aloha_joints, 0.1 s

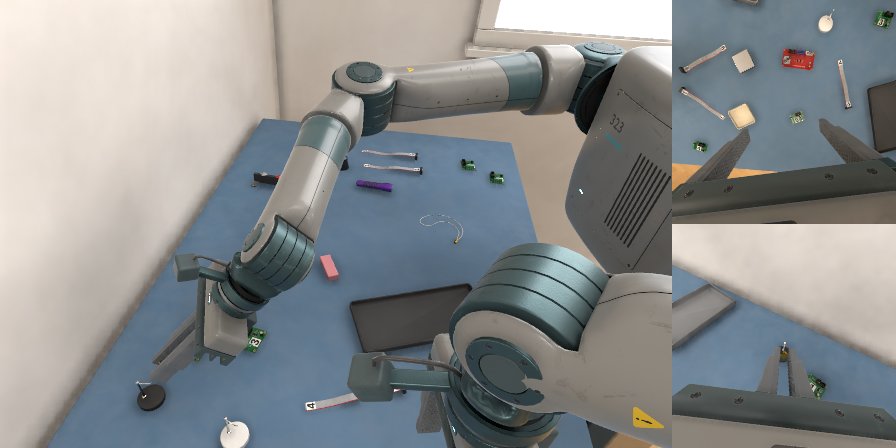R joints 90 -3 -101 69 -128 66 -102, 807 146 81, 67 8 -74, 12 -99 0, 14. L joints -28 128 27 121 116 -68 44, 478 370 188, 0 0 -100, 0 -100 0, 128. Torso joints 620. Base. Camera 599 510 639, -7 -76 -64, -100 7 2
[-0.494, 2.232, 0.465, 2.121, 2.018, -1.182, 0.776, 1.00, 1.575, -0.057, -1.761, 1.205, -2.240, 1.146, -1.776, 0.11, 0.620, 0.000, 0.000, 0.000]

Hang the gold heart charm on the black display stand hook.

[-0.494, 2.232, 0.466, 2.121, 2.018, -1.182, 0.776, 1.00, 1.570, -0.055, -1.770, 1.217, -2.268, 1.142, -1.754, 0.09, 0.620, 0.000, 0.000, 0.000]
